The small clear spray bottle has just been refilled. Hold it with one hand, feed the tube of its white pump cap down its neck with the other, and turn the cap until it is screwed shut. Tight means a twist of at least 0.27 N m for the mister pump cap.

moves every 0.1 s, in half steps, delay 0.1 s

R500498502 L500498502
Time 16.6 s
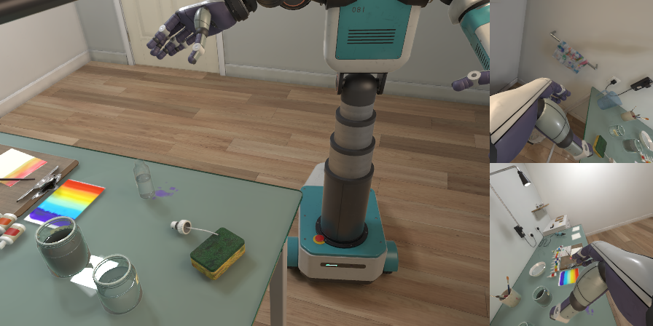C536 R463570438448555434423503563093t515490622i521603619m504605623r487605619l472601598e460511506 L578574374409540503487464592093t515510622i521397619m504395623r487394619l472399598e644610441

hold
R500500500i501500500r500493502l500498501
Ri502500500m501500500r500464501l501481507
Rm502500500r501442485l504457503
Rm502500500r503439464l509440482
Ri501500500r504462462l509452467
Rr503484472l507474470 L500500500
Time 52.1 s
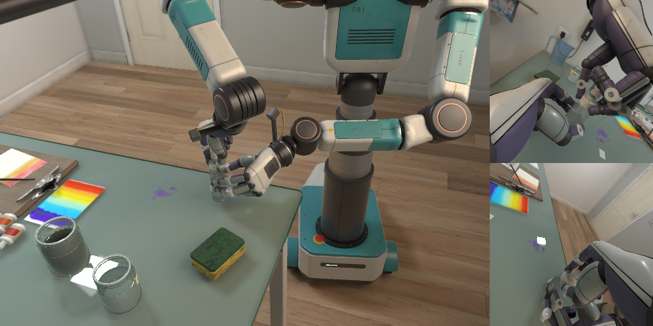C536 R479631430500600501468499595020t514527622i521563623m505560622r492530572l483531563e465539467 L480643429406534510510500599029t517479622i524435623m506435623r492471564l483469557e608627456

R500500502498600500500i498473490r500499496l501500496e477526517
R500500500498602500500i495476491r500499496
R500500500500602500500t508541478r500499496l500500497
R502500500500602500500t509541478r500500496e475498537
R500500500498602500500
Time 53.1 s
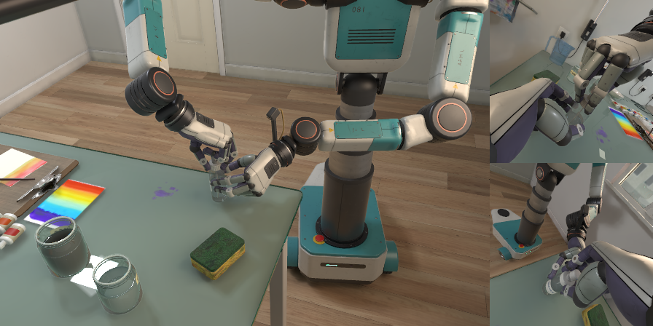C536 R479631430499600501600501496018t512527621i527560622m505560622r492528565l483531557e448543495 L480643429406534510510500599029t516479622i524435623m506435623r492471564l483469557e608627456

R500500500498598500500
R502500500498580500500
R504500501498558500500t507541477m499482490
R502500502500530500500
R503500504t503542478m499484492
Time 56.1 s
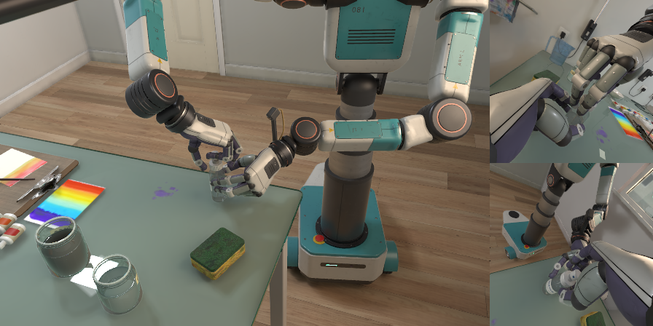C536 R479631430500600500590500544042t515519622i524575622m506576623r492531578l482532570e453543484 L480643429406534510510500599029t517479622i525436623m506435623r492471564l483469557e608627456

R498500502500396500500e540498429
R498498502500396502500
R498500502500396502500
R498500500500394500500
R498498498500396500500
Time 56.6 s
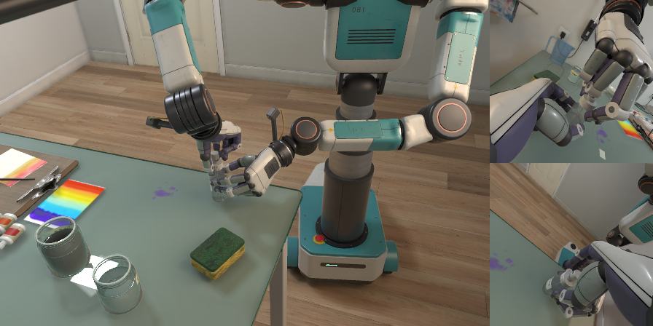C536 R479631430500600500511500599041t515520622i524575622m506576623r492531578l482532570e463540469 L480643429406534510510500599029t517479622i525436623m506435623r492471564l483469557e608627456

R498498500500396500500e521480484
R498498500500396500500
R498500498500396500500
R498500498500396500500e500476512
R500498498500396500500
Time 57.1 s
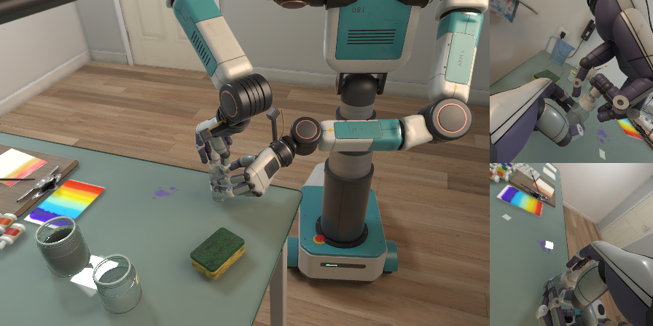C536 R478631430500600500422500563041t515520622i524575622m506576623r492531578l482532570e466533468 L480643429406534510510500599029t517479622i524436623m506435623r492471564l483469557e608627456

R500498498500396500500
R500500498500396500500e474486544
R500500498498396500500
R498500498498398500500
R500498498500398500500
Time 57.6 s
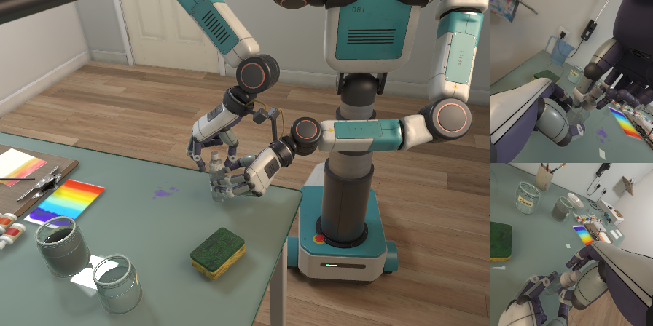C536 R478631430500600500405500470041t515520622i524575622m506576623r492531578l482532570e459529481 L480643429406534510510500599029t517479622i524436623m506435623r492471564l483469557e608627456

R502498498500400500500
R502500500498420500500
R502500500498444500500
R500498498500470500500
R500498500
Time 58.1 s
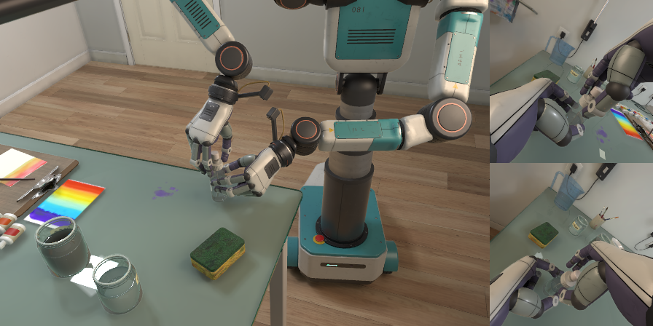C536 R478631429500600500443500418041t515520622i524575622m506576623r492531578l482532570e451531498 L480643429406534510510500599029t517479622i524436623m506435623r492471564l483469557e608627456

hold
hold
R498500500t500501500m500499500
R498500500500502500500t500504500i500497500m500496500
hold
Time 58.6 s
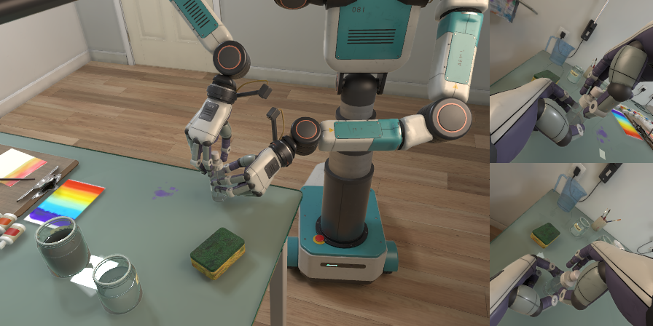C536 R478631429500600500442500418039t516521622i524575622m506574623r492531578l482532570e451531498 L480643429406534510510500599029t517479622i524436623m506435623r492471564l483469557e608627456

Rt499504500m500496500
Rt499504500i500497500m500496500
R500500500500502500500m500496500
Rt500499500m500496500
Ri500498500m500496500
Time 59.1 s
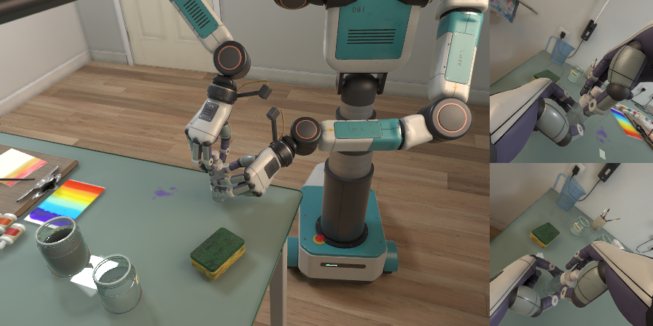C536 R478631429500600501441500419030t515524622i524570622m506568623r492531578l482532570e451531498 L480643429406534510510500599029t517479622i525436623m506435623r492471564l483469557e608627456

Ri500498500m500496500
Rm500496500
R500498500500502500500i500498500m500496500
Rm500496500
R500500502i500498500m501500500
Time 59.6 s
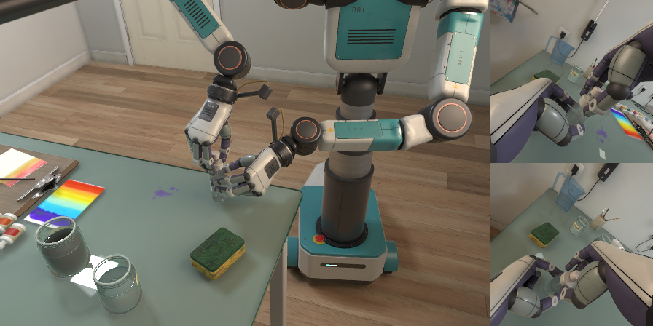C536 R478631429500600500441500420028t515523622i524567622m506563623r492531578l482532570e451531498 L480643429406534510510500599029t517479622i524436623m506435623r492471564l483469557e608627456

R500500502500504500500
R500500502500520500500i500498501m500501500
R500500500500540500500
R498500500500570500500i500496500
R498500500500592500500i500493499
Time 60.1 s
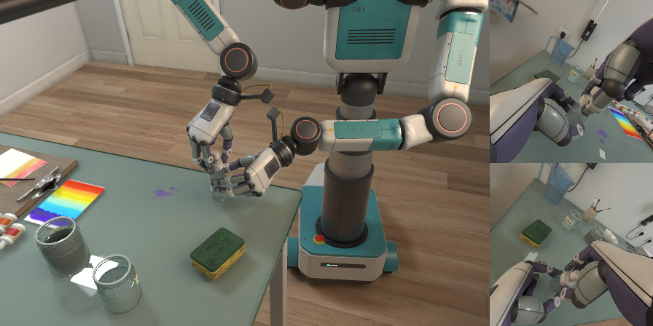C536 R478631430500600500419500442027t515523622i524565623m506564623r492531578l482532570e454531490 L480643429406534509510500599029t517479622i525436623m506435623r492471564l483469557e608627456

R500500502500602502500
R500500502500604502500t500502500i499499500m500499500
R501500504500604500500t502518495i498493498m500491496r500499498l500500499
R501500504500604500500t504533487i497484495m499483492r500499496l501499497
R501500504500604500500t505542478i496477491m499478488l501499496
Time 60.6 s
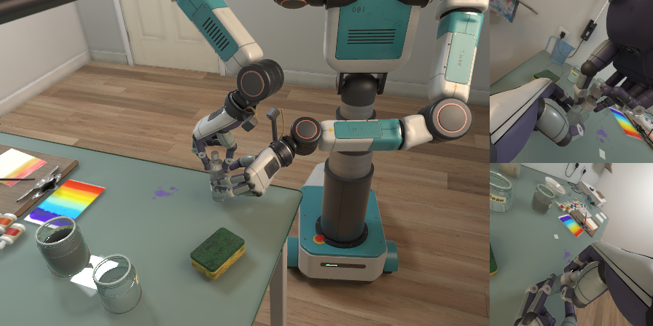C536 R478631430500600500406500535021t515526621i524560622m506563623r492531576l482532569e464532471 L480643429406534510510500599029t517479622i524436623m506435623r492471564l483469557e608627456

R503498504500604500500t505540480r500499496l502499496
R503498504500604498500m500478489r500499496l502500496
R503500504500604498500t505539480i495478492r500499496l501500496e493530493
R503500504502602500500r500499496l501499496
R502500502500602500500t505540479i494480492r500499496l500499496
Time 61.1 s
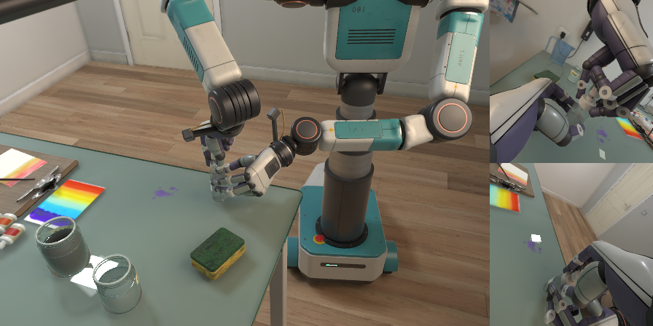C536 R478632431499600500478499598018t513526622i528555621m508562623r492529571l483531562e465539467 L480643429406534510510500599029t517479622i524436623m506435623r492471564l483469557e608627456

R502500500500604500500t507541478i492484494r500499496l500500496
R502500502500604498500t511541478i491486494m497477487r500499496e466522535
R502500500498604500500m497476487r500500496
R502500500498604500500
R502500498500602500500t512542477i498481492m499478488r500500497l501500499 Lt502461484m499520491
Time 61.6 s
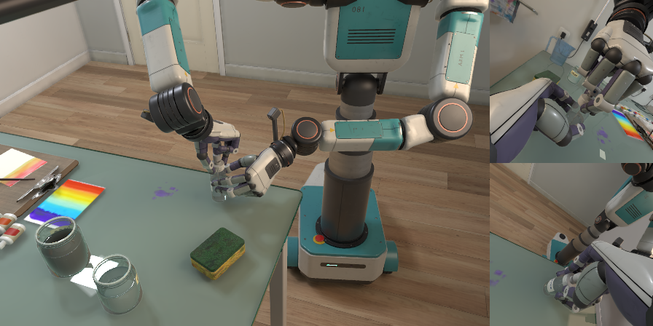C536 R479632431499600500570500571019t513526622i520558622m504562622r492528566l483531558e456543477 L480643428406534509510500599029t518478622i525435623m506435623r492471564l483469557e608627456

R502500498500600500500e458512577
R502500498498592500500t506538481i499480493m500481490r500500497
R500500500498580500500i497479492m498480490
R500500500500564500500t503537481
R500500498500548498500t501531486i500482494m499484492
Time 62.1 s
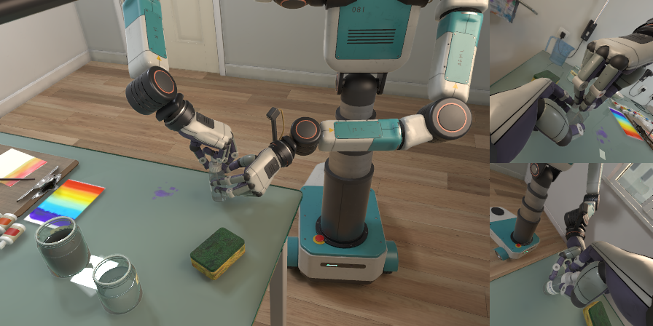C536 R479632430499600501600501499019t518527621i520561622m505561622r493528564l484531556e447545496 L480642428406534509510500599029t517479622i525435623m505435623r492471564l483469557e608627456

R500500498500542500500t501535484i501479493m500482492
R498500500500540500500t499529488i500482494m500485493
R500500500498540500500i496485495
R500500500500540500500t502533485i494485494m497481490e490510543
R500500500500540500500t504531487i496485495m498481491
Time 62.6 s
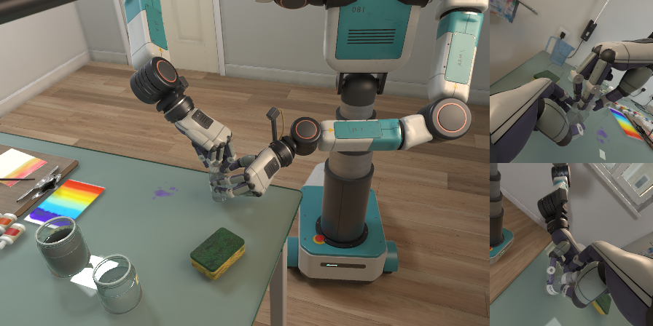C536 R479632430500600500592500460019t514527621i524559622m506563623r493528564l484531556e444547507 L480642428406534509510500599029t517479622i525435623m505435623r492471564l483469557e608627456

R498500498500538500500
R498500498500524500500t505530487
Rt505528488i496485495m502483491
Rt507532485i496484494m502480490
Rt507536483i496482493m500478489
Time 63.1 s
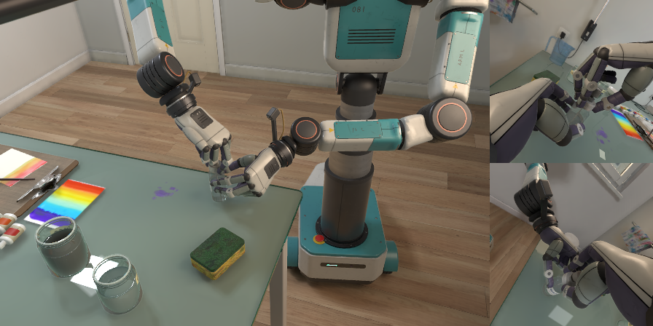C536 R479632430500600500583500444019t513527621i524559622m509564623r493528564l484531556e444547511 L480642428406534510510500599029t517479622i525435623m505435623r492471564l483469557e608627456

R500500500500502500500t508540479i496479492m496476487 Lt501461484i496521494m501520490
R500500502500514500500t506534485i496484494m494480490
R500500502500528502500t506529488i497487495m495482491
R500500500500536502500t508533485i498484494m496480490
R502500500500538500500t509537482i496483494m496478488
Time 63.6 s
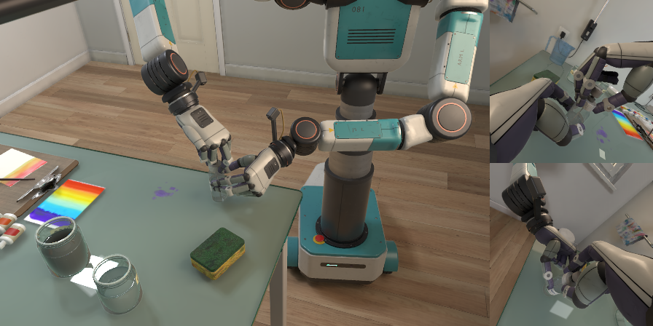C536 R479632430500600501572500430019t512527621i525558622m506563623r493528564l484531556e445543512 L480643429406534510510500599029t517479622i524435623m509435623r492471564l483469557e608627456

R500500500500536500500t510540479i495481493m499476487
R500498500498534500500m504479489
R500498500498522500500i498478491
hold
hold
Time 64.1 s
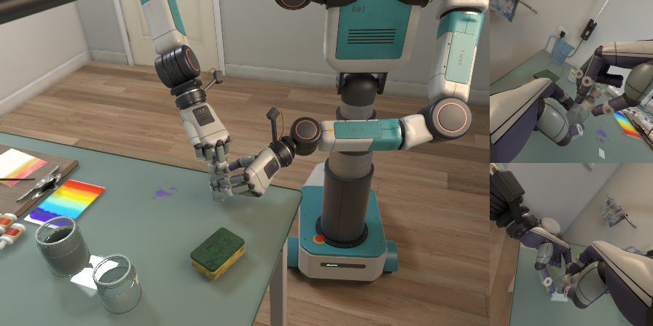C536 R480632430500600500554500416018t512527621i524557622m504562623r493528564l484531556e448532509 L480643429406534510511500599029t516479622i524435623m510434623r492471564l483469557e608627455

Ri496481493m501477488
R500498500500504500500
R500498500500516500500
R502498500500526500500
R504498499500532500500
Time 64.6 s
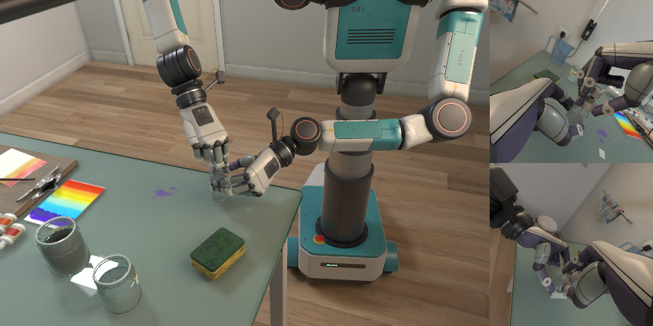C536 R480632430500600500545500411017t511527621i527555621m504562623r493528564l484531556e452526505 L480643429406534510511500599029t516479622i524435623m510434623r492471564l483469557e608627456

R502498498500534500500t512541478 Lt503461484i497520494m496521490
R502498498500534500500
R500498498500532500500t516541478m501476487e542462455
R500498500500522500500
hold
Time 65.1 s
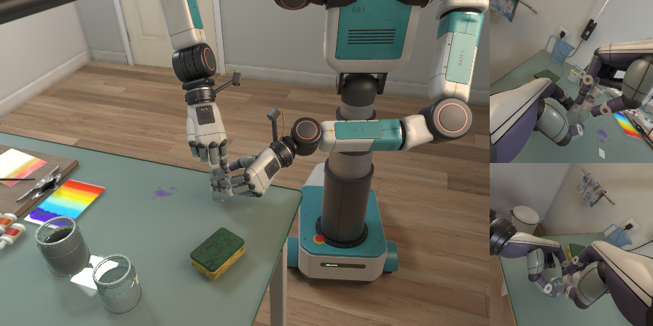C536 R480632429500600500519500402016t507527621i526553621m506563623r493528564l484531556e462515493 L480643429406534510511500599029t516478622i524435623m510434623r492471564l483469557e608627455

Rt519541477m499475486 Lt504461484m495522489
hold
R500498500t520541477
Rt521541477i493485493 Lt505462484m503520491
hold
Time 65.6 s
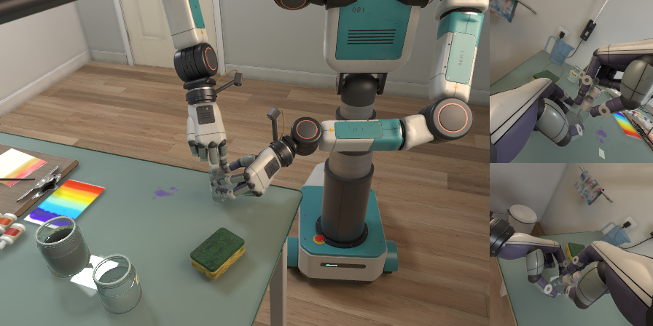C536 R480632429500600500519500402016t508527621i527553621m506564623r493528564l484531556e462515493 L480642429406534510511500599029t516478622i523435623m502435623r492471564l483469557e608627455

Ri492484492m499474485
Rt520541476i491483492
hold
hold
Rt514540477i495483492
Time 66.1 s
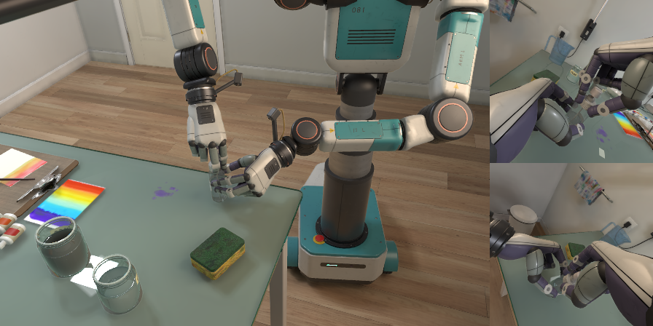C536 R480632429500600499518499402000t528546614i522549619m506555620r493528564l484531556e463515493 L479642429406534511511500599029t516480622i524436623m506435623r492471564l483469557e608627455

R500500502500500500500t494524487i496485492m499480491
Rt490519491m499484493 Lt505459483i498516495
Ri497486493
Rt490519489i496485492m499484491
Ri495484491
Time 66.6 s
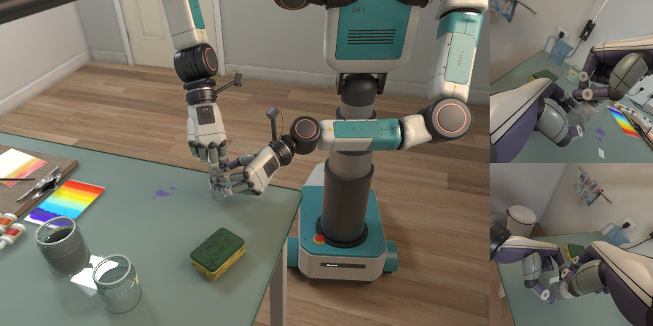C536 R480632428500600499519499402000t532553613i522548619m505547619r493528564l484531556e462515492 L479642430406533510511501599029t515481623i525438623m506436622r492471564l483469557e608627456

R499500506t494517490i496485492m499486492r499501499l500500501
R497500507t491505498i499496498m500499498r499500503l500500505
Rt489481507i500514504m501518503r499501505l500501511 Lt507458483i496514496m499518492
R497500507504500501500t488467508i501521505m501522503r499502510l499502512
R497500505t489468507i501524504m500523501e496502509 Li497516495
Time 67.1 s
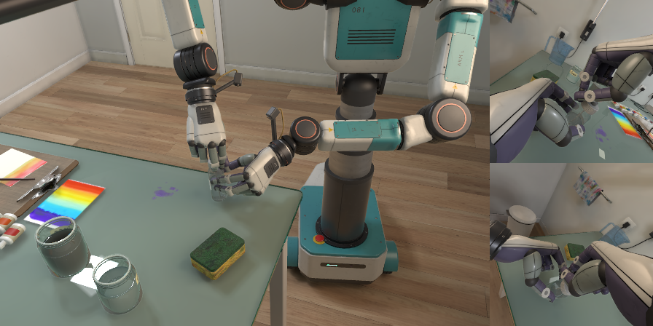C536 R480632429500600500519500402004t528542617i522559622m506562622r492530572l483531564e463514493 L480643429406534510510500599029t518480623i524436623m506436622r492471564l483469557e608627456

R494500503500500500500t491475504i500517502m500516500r500502506l500501506e488508514 Li497519494
Rt490488501m500507500r500501503l500501504e490506510
R496498501t494497500i500504500l500500502
R498500500500498500500t497501500m500498500 Lt501460483
R498500502t500503500
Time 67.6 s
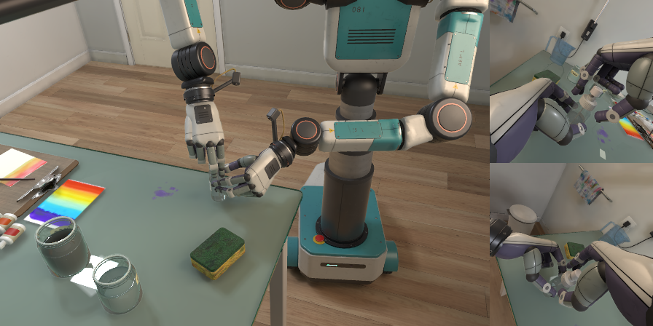C536 R479632429500600500519500402043t515518621i523576624m506576623r491531578l481532570e460516495 L480643429406534509510500599029t520479623i524435623m506436622r492471564l483469557e608627456

Rt500502501i501500499
R500498500
Ri501499499 Lt500460483
hold
Ri500499500
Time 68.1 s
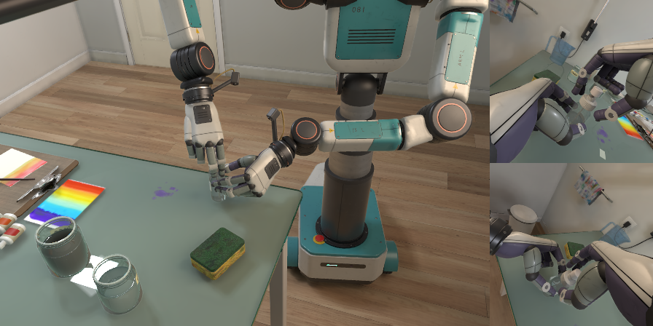C536 R478632429500600500519500402040t515520622i524575623m506575623r491531578l481532570e460516496 L480643429406534510510500599029t519479623i524435623m506436622r492471564l483469557e608627456

hold
hold
Rt500502500i500498500m500498500
Rt500505500i500495500m500496500
R500500500i500495500m500496500 Lt499460483
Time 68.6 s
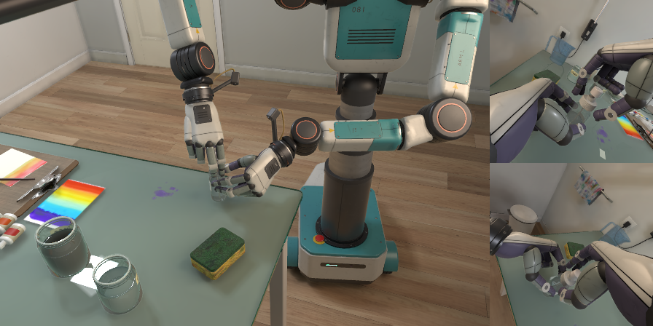C536 R479632429500600500519500402036t515522622i524573623m506573623r491531578l481532570e460516496 L480643429406534510510500599029t519479623i523436623m506436622r492471564l483469557e608627456

R498500498t500505500i500495500m500496500
Rt500504500i500495500m500496500
Rt500499500i500495500m500496500
Ri500494500m500496501
Ri500494499m500496500
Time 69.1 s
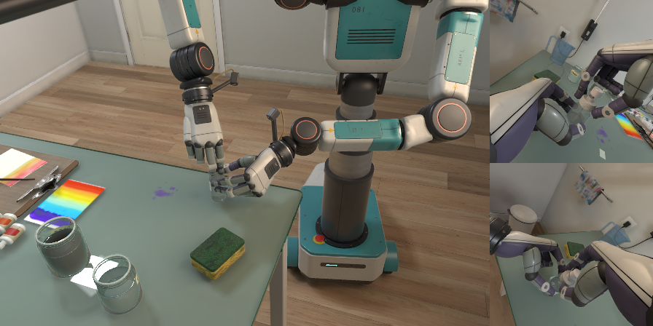C536 R478632429500600500519500402027t516524622i524565623m506566623r491531578l481532570e460516496 L480643429406534510510500599029t518479623i523436623m506436623r492471564l483469557e608627456

Ri500495499m500495500
Ri499500500m500494500 Li498518495
Ri500502500m500495500
R500498502500504500500t500503499i500501500m500500499
R500498502500516500500t501520494i499492498m499492496r500499498l501500499e514488487
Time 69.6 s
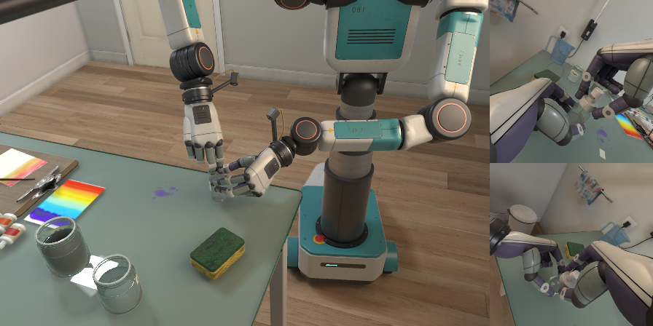C536 R478632429500600500518500402025t516523622i524564623m506562624r491531578l481532570e460516495 L480643429406534510510500599029t517479623i525436623m506436623r492471564l483469557e608627456

R500500502500528500500t503532488i498485496m499485493r500499496l502499496
R500500500500542500500t503527490i498487496m499485493e531480468
R498498500500550500500t504530488i497485495m499483492r500499496l502499496e532482465
R496498501500554500500i497486496r500499496l502500496e527488468
R496498503500556502500t509534485i497485495m499481490r500499496l501500496e519494472
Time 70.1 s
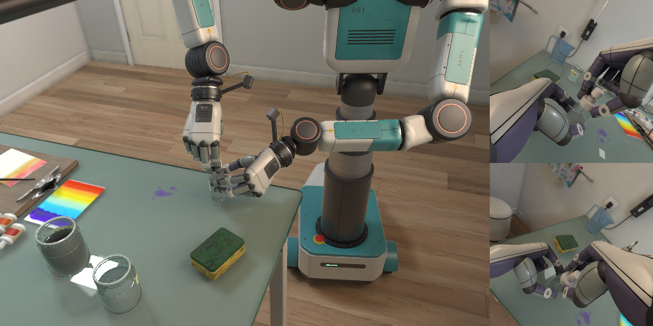C536 R478632429500600499479499402020t510526621i523560622m505562623r492530574l483531564e467511487 L480643429406534510511500599029t516479623i525435623m507435623r492471564l483469557e608627456

R496500503502554502500t512538482i498483495m500479489r500499496l501499496e512502477
R496500503502552500500t514541479i497481493m502478488r500499496l500499496e503508483
R496500503500544500500t516540479r500499496e498510490
R499500504500536500500m502478488r500499496e495512493
R501500504502522500500t519540478i496482493r500500496l500501499
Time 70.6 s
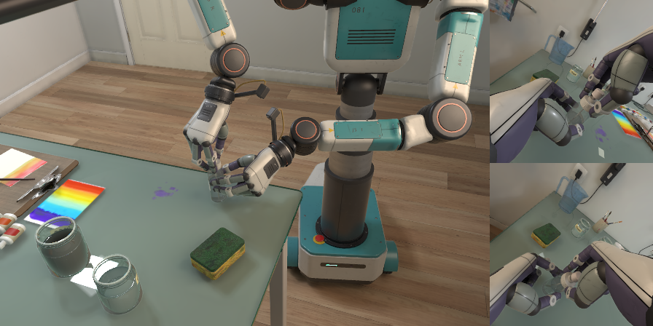C536 R478632430500600499441499420017t505528621i524559622m504561622r492528568l483530559e468514484 L479643429406534511511500599029t515478622i525434623m507434624r492471564l483469557e608627455

hold
Rt521541478i495481493r500500496l500501499
hold
Rt522540477i495480492m498477487r500500497 L500500500500500500500t504462484i496520494m498521490
hold
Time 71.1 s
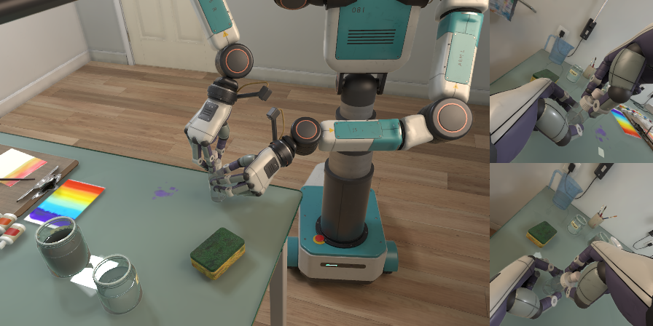C536 R478632430499600500438500421019t506527621i521561622m506561622r492528565l483531557e468514483 L479642429407534512512499599029t514478622i525434623m506433624r492471564l483469557e608627455

hold
Rt520542476m498479488
hold
L500500500500500500500t507463484
hold
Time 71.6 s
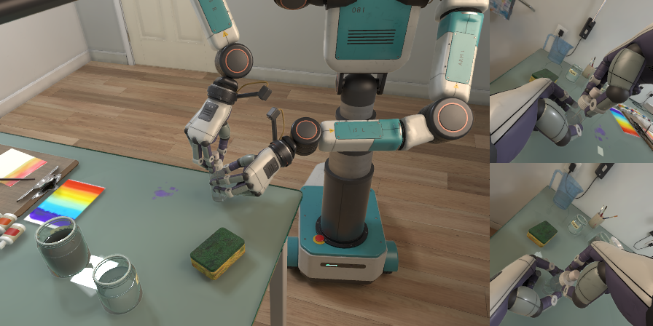C536 R478632430500600500439500421019t512527622i521562623m507560622r492529564l483531557e468514483 L479642429407533513513499599029t513477622i524434623m504433624r492471564l483469557e608626454

hold
hold
L500500500500500500500
Rt517541476
hold
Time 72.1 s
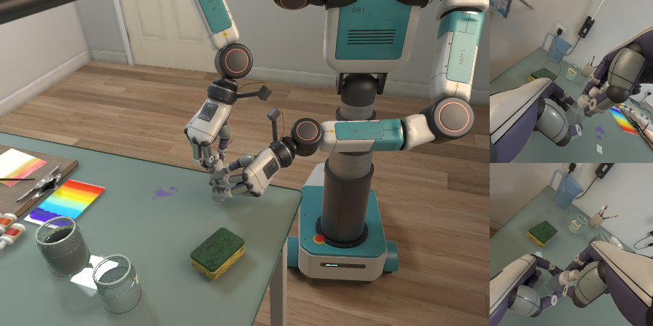C536 R478632430500600500439500421019t513527622i521562623m507560622r492529564l483531557e468514483 L479643429407534514515499599029t514477622i524434623m504433624r492471564l483469557e608626454

Lt508464485i497522494m501522490
Rt516540478i499478492m498480490l501500500 Lt507469489i497519495m501520492
R500498500500494500500t516534483i499481494m498484492e485508515 L502500500500494500500t503486497i498508498m500509497r500500499l501500500
R502498498500482500500t515530486i498483495m498486493e469516530 L504500497498490500500t499500500i499500500m499500500r500500499l500500499
R502500498498476500500t511526489i496484495m499489495e466520535 Lt499501500i499500500r499500500l500500501
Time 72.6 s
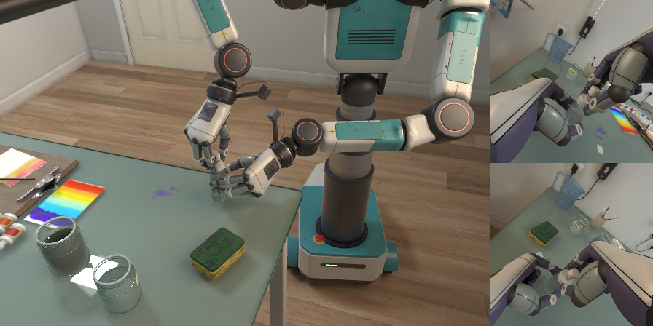C536 R478632430500600501444501417016t522529621i524565623m504553619r492528564l483531556e465515487 L480643429407534512512500599030t515477622i525432623m506432624r492471564l483469556e608627455

R502500498498474500500t503522492i497483496m502501501e468520537 L502500500i500499500m499499500r499500500l500500501
R502500498500476500500t495519494i498483496m501506503 Lt499502500r500500501
R500498500500480500500t493517495i498482495 Lt499503499i500499499m499497499r501500500l501500500
R500500500500486500500i498485496 Lt500506499i499494499m499493499r500500503l500500502
R500500500500490500500t495516494i498482495 Lt501506500i499491499m500491499l501501505
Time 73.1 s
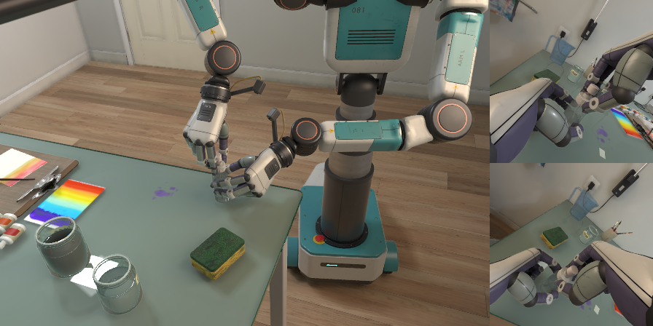C536 R478632429500600500462500407017t523529621i523567623m505555620r492528564l483531556e460518493 L480643429406534510511500599037t514481621i524429623m505429624r492472565l483469557e608627456

R500500500500494500500t497516495i498481495m500501501 Lt501507501i499490500m501490499r499498509l500499507
Rt496513496i498482495m501501501 Lt501508501i500490500m501491499l500498510
Rt497509497i498484496m501503501 Lt500509500i500490500m501490499r500499504l500498508
Ri498485496 Lt500507500m501493500r500499503l500499506
Rt498511497i498487497 Lt500503500i500496500r500499503
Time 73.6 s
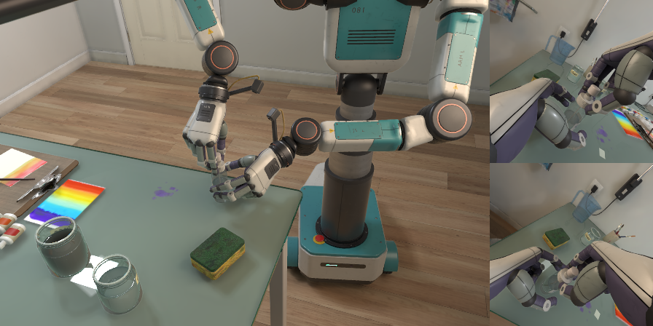C536 R478632429500600500465500406018t518527622i525565623m506556621r492528564l483531556e460518494 L480643429406534510511500599065t515493622i524414623m506413623r492470575l482468568e608627456

hold
Lr500500502l500499502
hold
hold
Re481520518
